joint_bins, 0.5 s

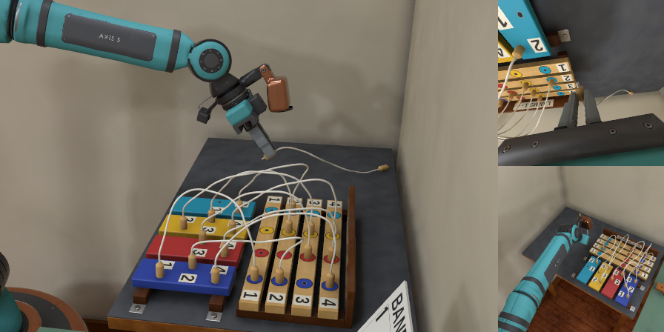R joints 24 -3 108 -15 43 18, 662 -315 132, 42 -38 -83, 59 81 -8, 13. Base. Camera 45 -1278 642, 46 78 -43, 86 -51 0

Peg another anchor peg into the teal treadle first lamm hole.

114 110 155 51 135 255 1 128 128 128
